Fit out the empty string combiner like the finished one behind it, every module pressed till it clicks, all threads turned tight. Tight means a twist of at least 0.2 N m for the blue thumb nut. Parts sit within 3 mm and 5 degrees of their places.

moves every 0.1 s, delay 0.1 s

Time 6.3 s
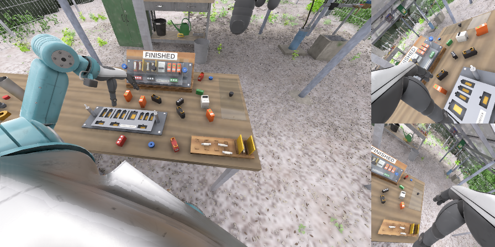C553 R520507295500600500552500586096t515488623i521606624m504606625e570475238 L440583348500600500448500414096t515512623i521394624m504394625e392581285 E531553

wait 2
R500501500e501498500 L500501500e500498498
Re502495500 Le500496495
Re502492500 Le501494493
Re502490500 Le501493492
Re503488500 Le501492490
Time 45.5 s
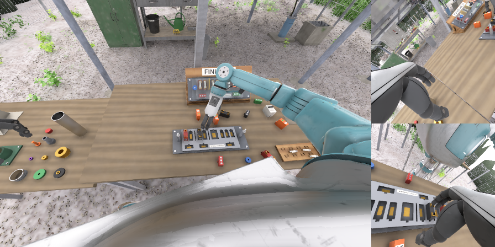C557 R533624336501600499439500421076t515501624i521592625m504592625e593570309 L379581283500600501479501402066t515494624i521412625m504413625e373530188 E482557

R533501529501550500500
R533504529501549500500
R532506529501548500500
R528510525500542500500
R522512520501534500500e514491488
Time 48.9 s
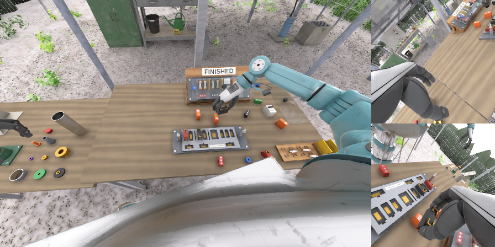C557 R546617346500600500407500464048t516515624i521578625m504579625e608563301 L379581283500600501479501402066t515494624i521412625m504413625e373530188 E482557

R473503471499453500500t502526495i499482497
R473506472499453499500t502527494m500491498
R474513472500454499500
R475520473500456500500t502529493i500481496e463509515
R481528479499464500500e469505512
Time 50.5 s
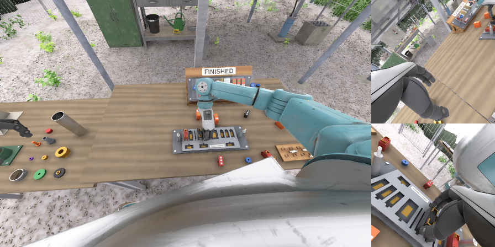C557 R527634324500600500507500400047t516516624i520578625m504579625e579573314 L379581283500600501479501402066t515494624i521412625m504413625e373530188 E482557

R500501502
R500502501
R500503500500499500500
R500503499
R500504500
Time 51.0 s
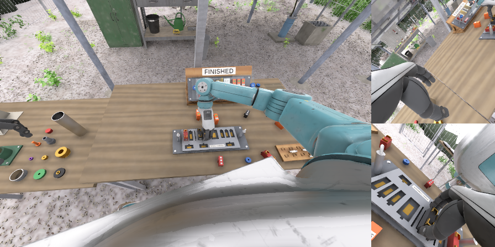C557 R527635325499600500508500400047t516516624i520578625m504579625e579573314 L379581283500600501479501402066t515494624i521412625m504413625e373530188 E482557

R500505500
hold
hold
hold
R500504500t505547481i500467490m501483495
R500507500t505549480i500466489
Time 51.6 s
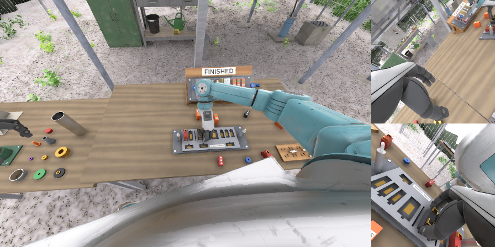C557 R527636325500600500508500400047t516516624i521578625m504579625e579574314 L379581283500600501479501402066t515494624i521412625m504413625e373530188 E482557

R499509500t505550479i499465489m501482495
R500512500
R500514500t504546482i499467490m500483496
R500515500t504543484i500470492m500485496
R500513500t503540487i500473493m500486497
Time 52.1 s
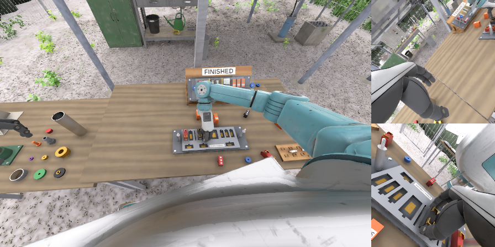C557 R526638325499600500508500400047t516517624i521578625m504579625e578574314 L379581283500600501479501402066t515494624i521412625m504413625e373530188 E482557

Rt502537489i499474494m500487497
Rt502535490i499476495m500488498
Rt502534490
R500511500t501526494i499482497m500491498
R500506500t500509499i500494499m500497499
R500500500t500499500i500501500m500501500
R500499500i500501500m500501500
R500499500t500499500i500501500m500501500
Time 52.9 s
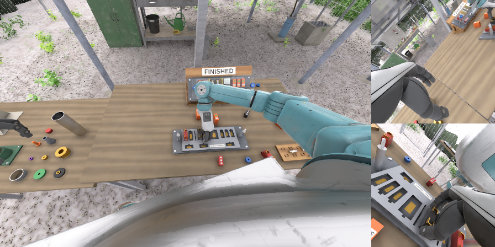C557 R526637325500600500508500400050t516515624i521580625m504580625e578574313 L379581283500600501479501402066t515494624i521412625m504413625e373530188 E482557

R500495500t500498500i500502500m500502500
R500490500t500494500i500505500m500505500
R500486500t499490500i500509500m500509500
R500486500t499493500i500507500m500506500
R500491500t499497500i500502500m500502500
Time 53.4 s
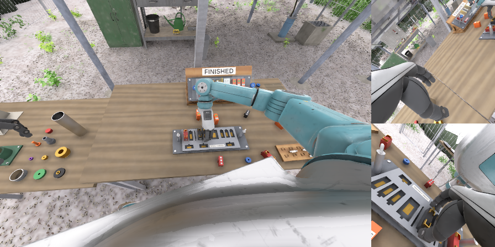C557 R526634325499600500508500400063t516508624i521586625m504586625e579573314 L379581283500600501479501402066t515494624i521412625m504413625e373530188 E482557

Rt500501500i500498500m500499500
hold
hold
R506488503500506500500t500504500i500497500m500497500
R514477506500514500500t500510500i500491500m500492500
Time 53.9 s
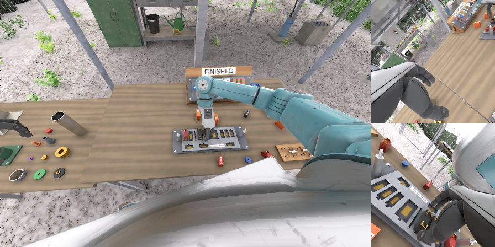C557 R527631325500600500507500400066t515506624i521587625m504588625e580572314 L379581283500600501479501402066t515494624i521412625m504413625e373530188 E482557

R532475514500527500500t500513500i500487500m500488500
R548480520500540500500t500512500i500488500m500488500
R556487524499547500500t500510500i500488500m500488500e557478475
R557494525499548500500t500508500i500495500m500496500
R557498525500548500500t500502500i500496500m500496500
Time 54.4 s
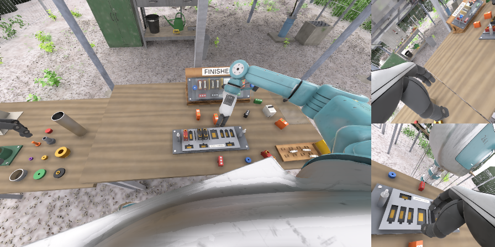C557 R548621334500600500446500416033t516522624i521570625m504571625e601564307 L379581283500600501479501402066t515494624i521412625m504413625e373530188 E482557

R558500525500548500500t500502500m500497500
R558501525500548500500t500504499i500496499m500498500
R558501525500549500500t502522494i499485496m500493498
R557500525501549500500t500502500i500499500m500499500
R557500525501548500500t501513496i500492498m500494499
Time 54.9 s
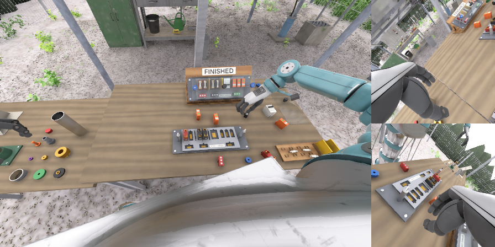C557 R579621348500600499401500490011t516536622i520559623m504565624e620553291 L379581283500600501479501402066t515494624i521412625m504413625e373530188 E482557

R558500524500548500500t499490503i501508502m500502501
R559501522500548500500t499491502
R560501516500548499500
R560501507500548499500
R560501494500548499500
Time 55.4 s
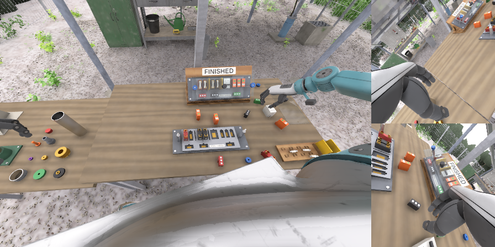C557 R610620358500600499429500571024t515527624i521567625m504567625e627541281 L379581283500600501479501402066t515494624i521412625m504413625e373530188 E482557

R557501483500548500500
R550501474500545500500e503465483
R543501469500541499500e499466489
R536500467501538499500
R530500467500535500500
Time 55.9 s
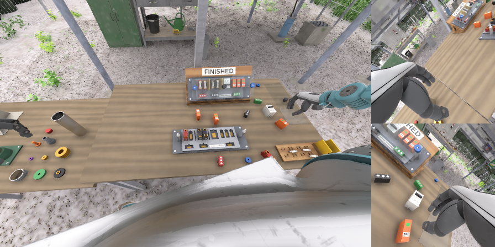C557 R637621347500600500504500600025t515526624i521567625m504567625e629523274 L379581283500600501479501402066t515494624i521412625m504413625e373530188 E482557

R527500468500534500500
R530500464500538500500e478476530
R536501456499544500500e473482538
R538501454499546500500e470492544
R538502454499545500500e467504548
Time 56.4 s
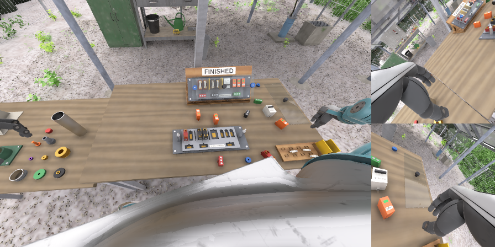C557 R654621327499600500569501573025t515526624i521567625m504567625e619508287 L379581283500600501479501402066t515494624i521412625m504413625e373530188 E482557

R535503458500542499500e469516546
R531505463499538499500e477524536
R525507471499530500500e487522522
R517508480500520500500e494518512
R509507489500511499500
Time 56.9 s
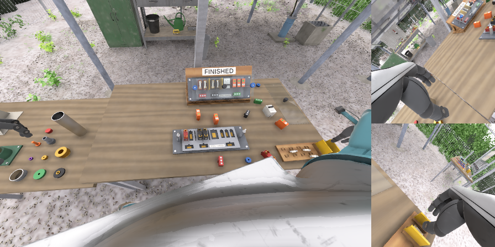C557 R670623308499600500599501515025t515526624i521567625m504567625e607515305 L379581283500600501479501402066t515494624i521412625m504413625e373530188 E482557

R503504495
R501501499499501500500
hold
R500500500
R500502501t500505500i500496500m500496500
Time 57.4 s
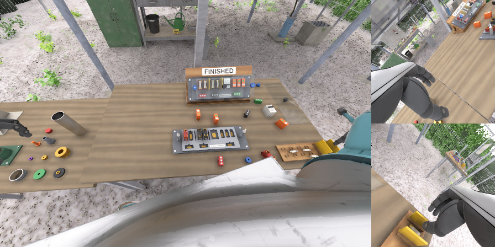C557 R671625306500600500600500509025t515526624i521567625m504567625e606518307 L379581283500600501479501402066t515494624i521412625m504413625e373530188 E482557

R501507501
R502511501500501500500t500501500i499500500m500501500
R501512500t501512497i499493498m500497499
R500510500t500501500i500499500m500499500
R500507501t501508498i500494499m500497500
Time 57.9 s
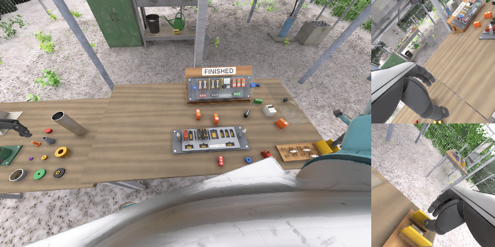C557 R672629306500600500600501508012t516535623i521561624m504564625e607522308 L379581283500600501479501402066t515494624i521412625m504413625e373530188 E482557

Rt502521492i500486495m501492498
R500501500t500499500i501500500m500499500
Rt499490503i500506502m500502501
Rt499487503i500507502
Rt499493502i500503501
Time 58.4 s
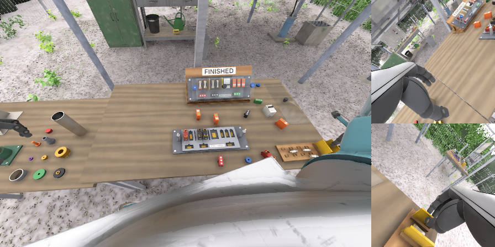C557 R672630307500600500600500508011t516535623i521561625m504561625e607524308 L379581283500600501479501402066t515494624i521412625m504413625e373530188 E482557

Rt500498500
Rt500506500i500495500m500495500
Rt500506500
Ri500494500m500495500
Rt500504500i500494500m500495500
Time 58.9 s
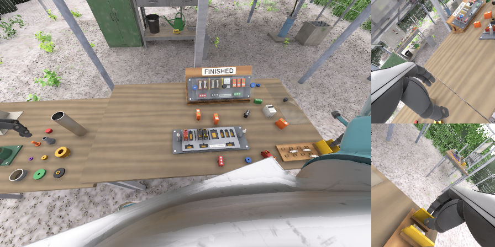C557 R672630307500600500600500508008t515535624i521559626m504558625e607524308 L379581283500600501479501402066t515494624i521412625m504413625e373530188 E482557

Rt500504500i500494500m500495500
Rt500504500i500494500m500495500
Rt501507498i499494498m500498499
Rt503529486i498481490m501491495
Rt507546469i497470480m501484490
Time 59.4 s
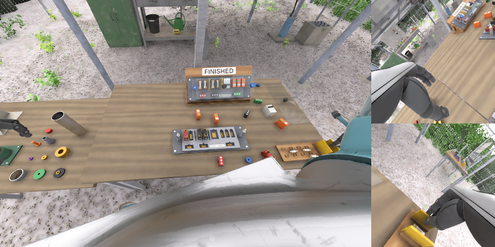C557 R672630307500600500600500508000t515538625i521553626m504553626e607524308 L379581283500600501479501402066t515494624i521412625m504413625e373530188 E482557

Rt509550462i497465476m501481488
R499497500i497464475m501480487
R499492500
R499482501500499500500
R499470501500498500500e493475499
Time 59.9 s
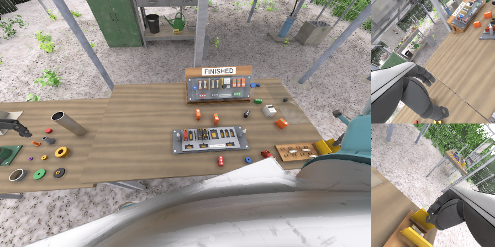C557 R672628307500600500600500508000t515541623i521553625m504553625e606523308 L379581283500600501479501402066t515494624i521412625m504413625e373530188 E482557

R490461501500492500500
R472457504500481499500
R454463506500470499500
R441476507499463499500e473471503
R434489508499459499500e483477497
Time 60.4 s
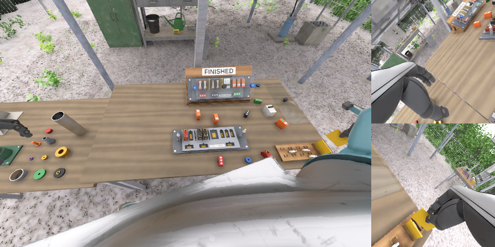C557 R658609309501600500592499540000t515541623i521553625m504553625e598505308 L379581283500600501479501402066t515494624i521412625m504413625e373530188 E482557

R432496509500457499500e497477487
R432500509500457499500e509477478
R431501509500456499500e515480474
R431501509501456499500e519484472
R431501509501456499500e521488470
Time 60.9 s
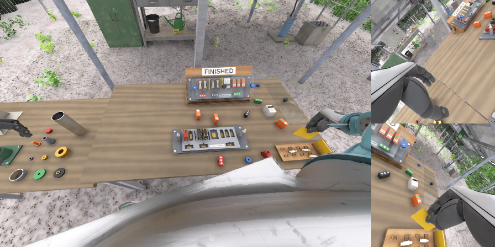C557 R622607313504600501537497593000t515541623i521553625m504553625e596493302 L379581283500600501479501402066t515494624i521412625m504413625e373530188 E482557

R432501509501456500500e522492470
R432501509501456500500e519498477
R432501509502456500500e515502486
R432501509502456500500e509506495
R431501509502456500500e502508505
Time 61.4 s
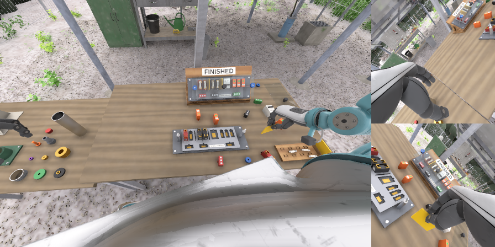C557 R586607317503600507460494592000t515541623i521553625m504553625e604490290 L379581283500600501479501402066t515494624i521412625m504413625e373530188 E482557

R432500510502457500500e498510513
R432502509502457501500e498514518
R432504509501456502500e502524520
R435511509501458502500
R443521512502462501500
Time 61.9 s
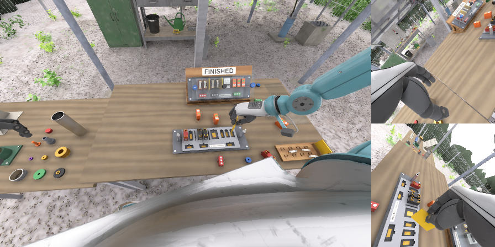C557 R550608322495599509407492536000t515541623i521553625m504553625e603496297 L379581283500600501479501402066t515494624i521412625m504413625e373530188 E482557

R452532510502469501500
R465539504501478501500e465536541
R480537502500487501500e486538524
R494527502500494501500e499530511
R499517501501498501500e501518505
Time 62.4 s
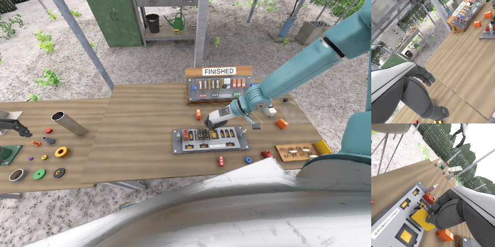C557 R532624324491599507401491494000t515541623i521553625m504553625e592514315 L379581283500600501479501402066t515494624i521412625m504413625e373530188 E482557

Re500508502
hold
Rt508548464m502479487
R501500500
hold
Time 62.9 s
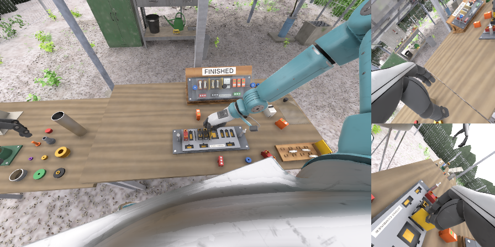C557 R531627324490599508401490493000t515541623i521553625m504553625e592518317 L379581283500600501479501402066t515494624i521412625m504413625e373530188 E482557

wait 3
R501501500
R500503500500499501500
R500505500
R500506499
R500506499
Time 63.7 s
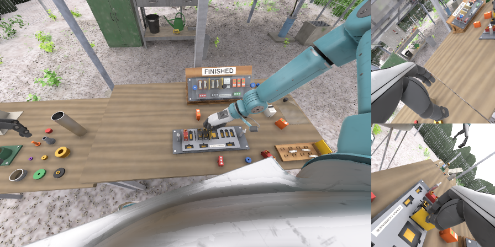C557 R532628324489599508401489492000t515541623i521553625m504553625e592519317 L379581283500600501479501402066t515494624i521412625m504413625e373530188 E482557

R500504499
R500502499
R500503500498500500500
R500504502495500500500e482498508
R500504504494500500500e478496509
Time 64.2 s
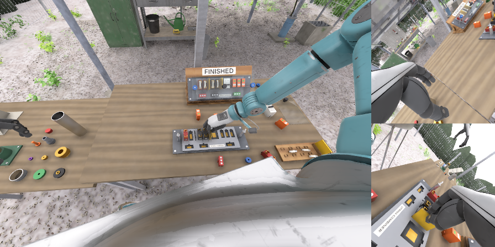C557 R531630324489599507401489492000t515541623i521553625m504553625e591521318 L379581283500600501479501402066t515494624i521412625m504413625e373530188 E482557

R500503504495500499500e485499506
R500502502497500499500
R500501500498500500500
hold
hold
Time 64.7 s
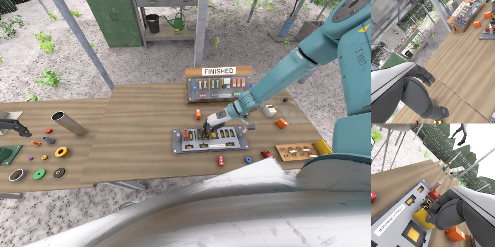C557 R531632325489599500401489493000t515541623i521553625m504553625e584520321 L379581283500600501479501402066t515494624i521412625m504413625e373530188 E482557

Rt506538477i497471483m501484490
Rt501515494i499489495m500494497
Rt500499500i500501500m499500500
Rt500499500i500501500m500501500
Rt500499500i500501500m500502500
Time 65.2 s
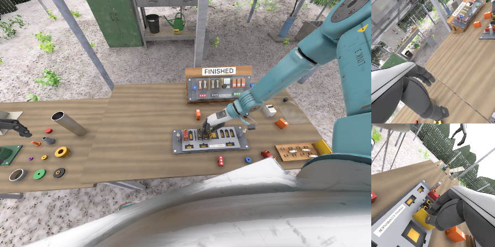C557 R531631325489599499401489493000t515539624i521554626m503554625e584520321 L379581283500600501479501402066t515494624i521412625m504413625e373530188 E482557

hold
hold
Rt500501499
Ri500500499
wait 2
Rt500497500i500504500m500504500
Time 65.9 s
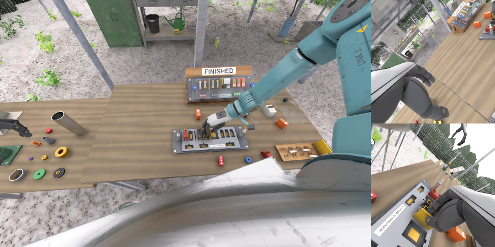C557 R532632325489599499401489493002t515538623i521556625m504556625e584520321 L379581283500600501479501402066t515494624i521412625m504413625e373530188 E482557

Rt500495501i500506500m500505500
Rt500495501i500505500
hold
Ri500500501
hold
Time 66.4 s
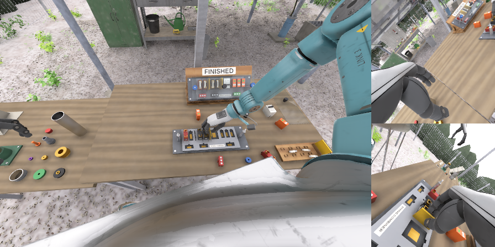C557 R532632325489599499401489493012t515533624i521561625m504561625e584520321 L379581283500600501479501402066t515494624i521412625m504413625e373530188 E482557

hold
hold
hold
R500498500
R500495500e506496497
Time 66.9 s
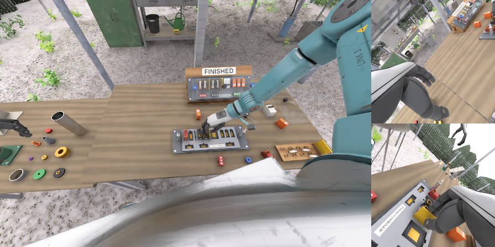C557 R531632325489599499401489493013t515533624i521561626m504561626e584520321 L379581283500600501479501402066t515494624i521412625m504413625e373530188 E482557

R500493500e508496496
R500493500
R500495500
hold
hold
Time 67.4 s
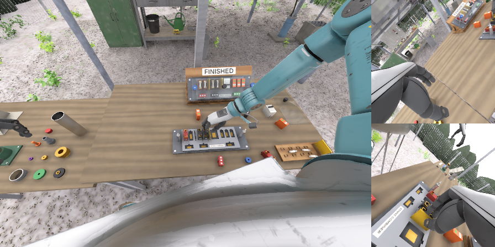C557 R532629325489599499401489493013t515533624i521561626m504561626e586518319 L379581283500600501479501402066t515494624i521412625m504413625e373530188 E482557

hold
R500497500500500498500t500497501i500503500m501502500
R499494500500500496500e500492498
R498492500501500494500t500498500
R498491500501500494500m500501500
R499494500500500495500
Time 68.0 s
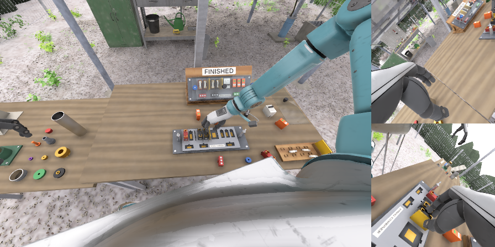C557 R531627325494600500400494493017t515531625i521563626m504563626e586516319 L379581283500600501479501402066t515494624i521412625m504413625e373530188 E482557

R499497500500500496500e496496500
Re502499499
hold
hold
hold
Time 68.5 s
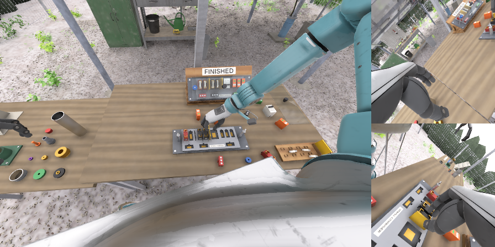C557 R531625325500600500400500493018t515530624i521564626m504563626e584513319 L379581283500600501479501402066t515494624i521412625m504413625e373530188 E482557

R499501500
R499502500499501500500
R500507500e505509501
R500512500e507516502
R501513500e506515502
R501510500e502511502
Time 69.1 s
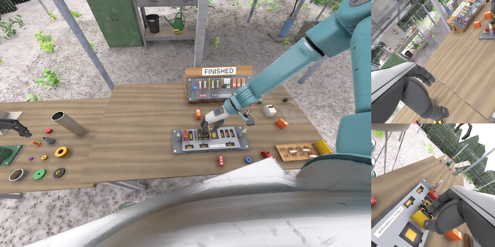C557 R531628325500600499400500494018t515530624i521564626m504563626e585516319 L379581283500600501479501402066t515494624i521412625m504413625e373530188 E482557

R500507500e502506501
Re499503501
R500502500
hold
hold
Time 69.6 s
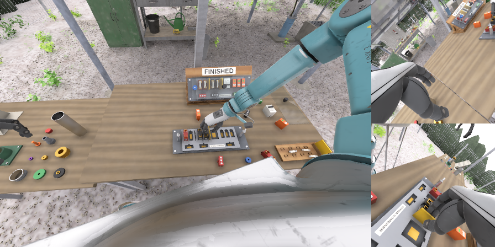C557 R531631325500600499400500494018t515530624i521564626m504563626e586519320 L379581283500600501479501402066t515494624i521412625m504413625e373530188 E482557

hold
Rt500505500i500493500m500495500
hold
Rt500505500m500494500
Rt501504499i500495498m500498499
Rt502518494i499487495m500494497
